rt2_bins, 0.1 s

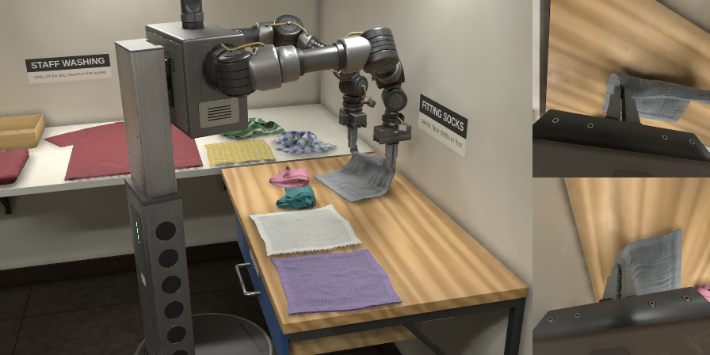R 603 -214 909, -1 1 -100, -100 8 1, 4. L 594 -7 910, -1 0 -100, -8 -100 0, 4. Base. Camera -553 -1725 1608, 40 84 -37, 90 -44 -3

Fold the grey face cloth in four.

0 128 128 128 128 128 128 251 128 128 127 128 128 128 255 128 128 128
